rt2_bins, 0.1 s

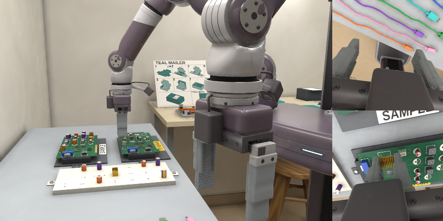R 343 -467 62, 1 1 -100, -29 -96 -1, 23. L 430 149 132, 0 0 -100, 0 -100 0, 94. Base. Camera 688 447 319, -47 -86 -19, -88 48 0

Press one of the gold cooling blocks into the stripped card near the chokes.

0 109 112 128 128 128 128 255 128 128 128 128 128 128 0 128 128 128
